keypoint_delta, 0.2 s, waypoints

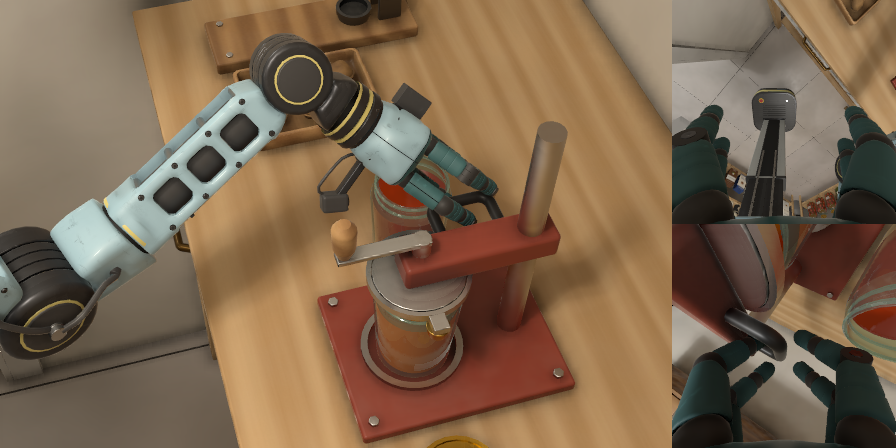R 128 788 661, 78 61 -14, -24 50 83, 21, tips 19 -20 130, 19 17 130, -19 17 130, -19 -18 130. L -348 609 833, 0 100 0, 88 0 -48, 112, tips 19 66 131, 19 -66 131, -19 -66 131, -19 66 131. Camera 954, 0 78 62, 100 0 0

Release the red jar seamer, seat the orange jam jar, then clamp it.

R495491500503492487496508513t500494500i500509500m500510501r500491501 L499500499501499501501499501
